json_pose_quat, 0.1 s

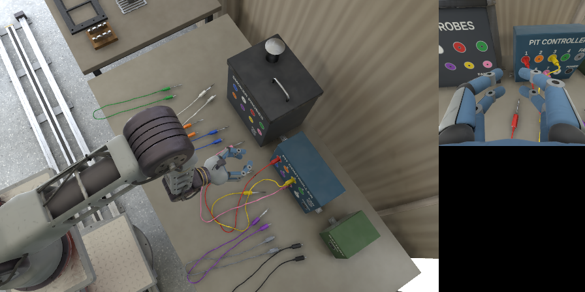R 754 1 146, 94 -2 -35, -2 -100 1, 26, tips 18 -22 147, 18 20 146, -18 21 146, -18 -20 146. Base. Camera 538 -224 1175, 16 29 -95, 88 -47 0
{"arm": {"position": [0.754, 0.001, 0.146], "rotation": [0.009, 0.822, -0.007, 0.569], "gripper": 0.026, "thumb": [0.018, -0.022, 0.147], "index": [0.018, 0.020, 0.146], "middle": [-0.018, 0.021, 0.146], "ring": [-0.018, -0.020, 0.146]}, "base": [0.000, 0.000, 0.000]}

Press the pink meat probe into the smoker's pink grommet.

{"arm": {"position": [0.744, 0.051, 0.138], "rotation": [0.014, 0.820, -0.019, 0.572], "gripper": 0.030, "thumb": [0.018, -0.023, 0.147], "index": [0.018, 0.023, 0.147], "middle": [-0.018, 0.023, 0.147], "ring": [-0.018, -0.023, 0.147]}}
